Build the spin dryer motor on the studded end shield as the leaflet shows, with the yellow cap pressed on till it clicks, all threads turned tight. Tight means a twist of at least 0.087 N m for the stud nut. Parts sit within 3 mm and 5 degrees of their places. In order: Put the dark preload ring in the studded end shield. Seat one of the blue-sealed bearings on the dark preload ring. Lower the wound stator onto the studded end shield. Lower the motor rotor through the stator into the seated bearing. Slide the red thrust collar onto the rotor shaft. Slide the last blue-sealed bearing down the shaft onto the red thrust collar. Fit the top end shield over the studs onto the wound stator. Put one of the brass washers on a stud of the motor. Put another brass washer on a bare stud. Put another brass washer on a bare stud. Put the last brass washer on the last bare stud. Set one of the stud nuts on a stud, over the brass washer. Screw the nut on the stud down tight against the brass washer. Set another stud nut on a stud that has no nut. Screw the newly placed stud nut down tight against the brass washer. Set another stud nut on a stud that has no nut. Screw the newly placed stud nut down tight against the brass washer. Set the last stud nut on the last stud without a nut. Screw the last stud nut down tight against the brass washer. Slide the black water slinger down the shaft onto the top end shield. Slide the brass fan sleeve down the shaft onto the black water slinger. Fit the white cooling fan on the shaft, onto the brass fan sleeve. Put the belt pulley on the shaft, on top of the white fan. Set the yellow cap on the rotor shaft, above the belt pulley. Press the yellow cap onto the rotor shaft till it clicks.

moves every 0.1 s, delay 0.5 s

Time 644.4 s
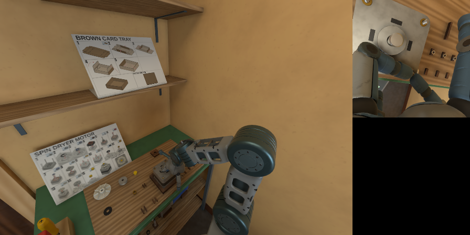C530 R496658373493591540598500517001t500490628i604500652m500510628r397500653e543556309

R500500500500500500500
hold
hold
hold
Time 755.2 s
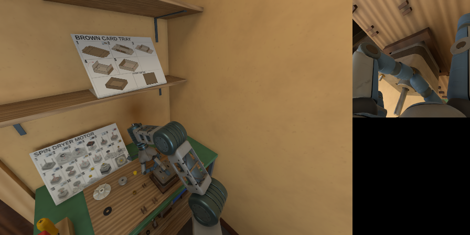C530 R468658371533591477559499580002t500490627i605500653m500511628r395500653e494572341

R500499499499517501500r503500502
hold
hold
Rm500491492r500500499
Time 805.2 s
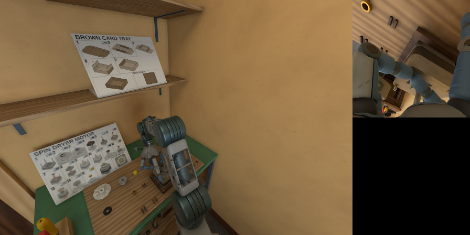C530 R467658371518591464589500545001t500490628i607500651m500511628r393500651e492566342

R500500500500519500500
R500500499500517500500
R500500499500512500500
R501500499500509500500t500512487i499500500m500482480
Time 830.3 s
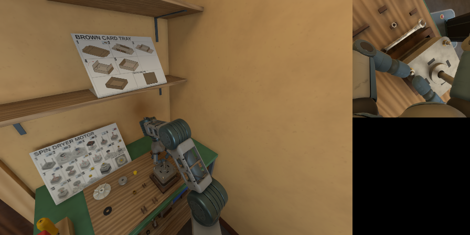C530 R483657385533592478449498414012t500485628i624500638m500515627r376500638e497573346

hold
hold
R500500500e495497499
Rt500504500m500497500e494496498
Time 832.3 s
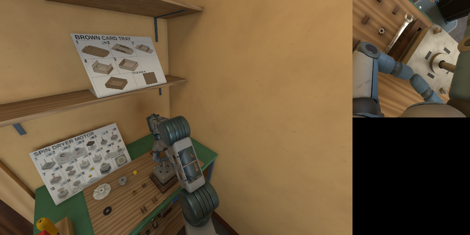C530 R482657385522591465414501450002t500490627i614500646m500511627r386500646e496570348

R500500500500560502500i502500499r497500498
R500500500499560501500
R500500500499560501500i503500498r500500499
R500500500500557501500
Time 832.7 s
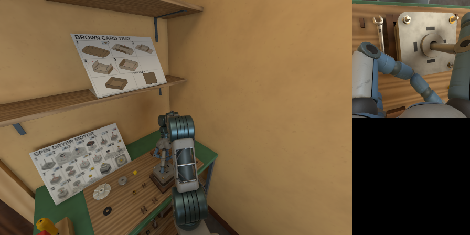C530 R482657385495592461401501517002t500490628i608500651m500510627r393500652e502569349

R500500500500537501500
R500500500500513500500r506500503
Rr508500504
hold
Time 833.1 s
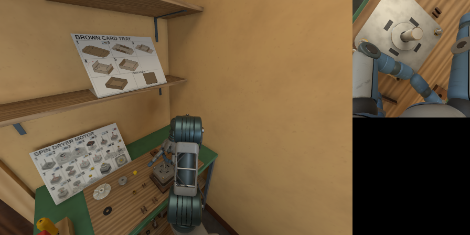C530 R481657386465592480451500587002t500490627i608500651m500510627r392500651e508564341

Rt500505496m500493494r504500502
Rt500502499m500497498r498500499
R500500500500498500500t500499500m500501500r496500498
R500500500500489500500t500497500m500503500
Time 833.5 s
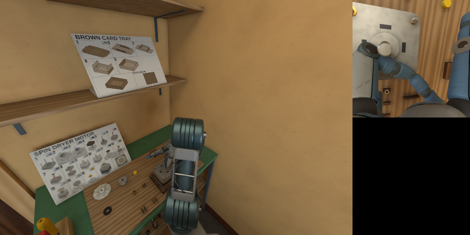C530 R481657386460591497493500600002t500490628i609500651m500511627r396500653e507560330

R499500500500477500500t500495500m500505500
R499500499500462500500i502500499r496500498
R499499498500448500500i507500495r488500493
R500499498499442500500i510500492r484500489
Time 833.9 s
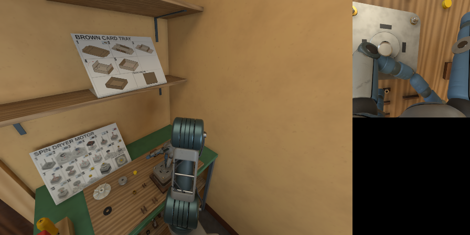C530 R481657386460592497492500600002t500490628i609500651m500511628r401500655e507560330

R500500498499441500500i510500492r484500489
R501500498500443500500i509500492r488500491
R501500499500446500500r493500494
R501500500500450499500i504500496
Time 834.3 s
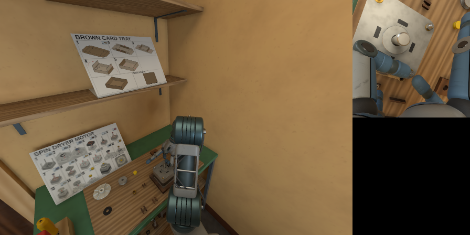C530 R480657385465592480451500587010t500485628i609500650m500515628r396500653e509562337

R501500501501454499500r498500498e486498495
R501500500501456499500i502500499e484499491
R500500500501457499500e481502490
R500500501501457499500
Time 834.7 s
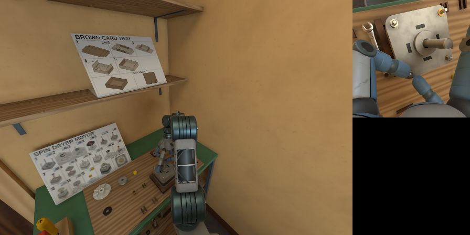C530 R482657384492591460402499518012t500485628i620500641m500516628r379500641e505568348

R500500501502455499500e481504488
R501501500502449498500
R499501500502451498500
R500500500501471498500
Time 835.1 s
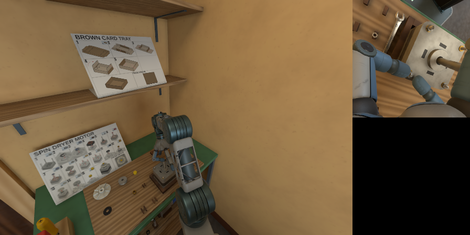C530 R483657384519591464413499450012t500485628i624500638m500516628r376500638e499568348

R502500501501490498500
hold
hold
R501500500501501500500t500505500m500495500
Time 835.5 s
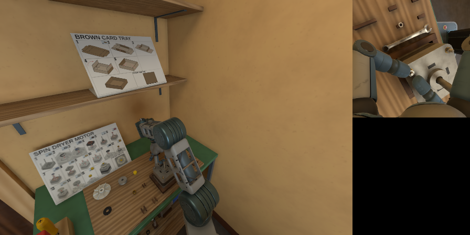C530 R483657386537592486467499406012t500485628i624500638m500516628r376500638e492569343

hold
Rt500505500m500495500
R500500500500502500500t500505500m500495500
R500500500500512500500t500501499m500499499
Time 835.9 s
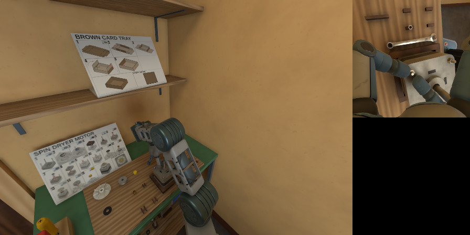C530 R483657386540591493483500401012t500485628i624500638m500516628r376500638e491568339

R500500499500524500500t500502497i499500501m500496496r501500501
R500501499500535500500t500503496i496500503m500496495r504500503
R500500500500542501500t500505496i495500505m500495496r505500505
R500500500499544501500i494500505m500494496r506500505
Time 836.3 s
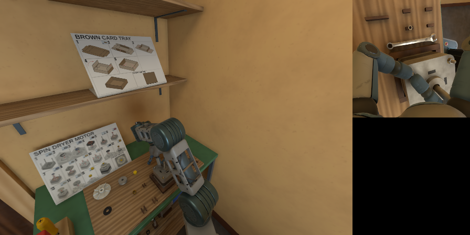C530 R483657386540591493482501402003t500489628i624500638m500511628r376500638e491568339

R500500500499544500500t500505496i493500505r507500505
R500500500500543500500t500505495i494500505m500493495r506500505e517494508
R500500500501544501500t500506495i493500505m500493494r507500505e520496507
R501500500500546502500t500506494i493500505m500493494r507500505e520500507
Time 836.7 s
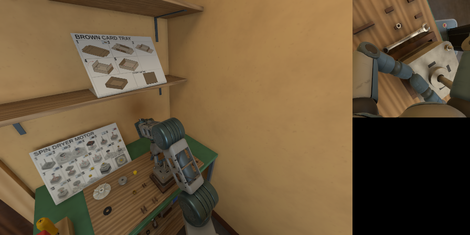C530 R483657385534591478445501417003t500489628i622500640m500511627r378500640e491570343

R501500500500548502500
R500501500500553502500t500507494i495500503m500491493r505500503
R500500499500558502500t500507493i495500503m500491492r505500503
R500500500500559502500i494500503r506500503
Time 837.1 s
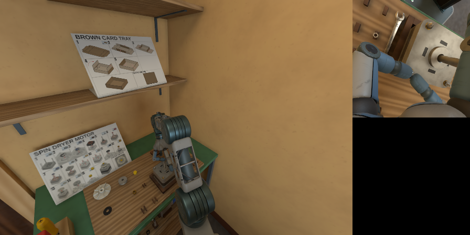C530 R482657385515591462405502468002t500489629i615500646m500511628r385500646e498569348

R499500500499559501500i494500503r506500503
R499500500500560501500i494500503r506500503
R500500500500554501500i494500503r506500503
R500500500500532501500
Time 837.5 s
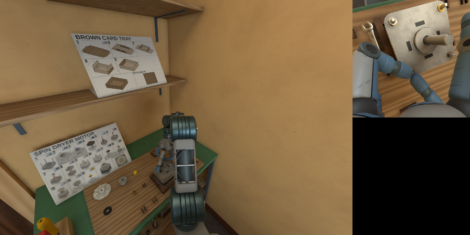C530 R481657385484592464409501542002t500489628i608500650m500511628r392500650e505568348

hold
hold
hold
Rt500503497m500496496
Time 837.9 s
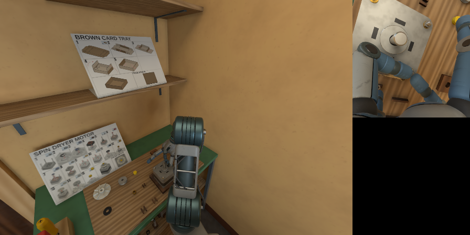C530 R480657386461592491475500597002t500489628i602500654m500511628r398500654e508562336

R500500500500498500500t500499500m500501500
R500500500500488500500t500497500m500503500
R499500500500475500500t500495500m500505500
R499500499500460500500t500495500i504500498r496500498
R499499498500447500500t500497500i514500492r486500492
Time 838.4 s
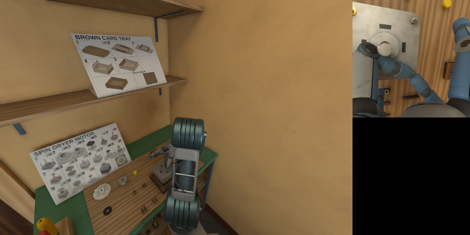C530 R481657386459591497493500600002t500489628i598500655m500511628r402500656e508559330

R500499498500442499500i515500491r485500491
R500500498500441499500i515500491r485500491
R501500498500442500500t500501499i513500491r487500491
R502500499499444499500i511500491r489500491
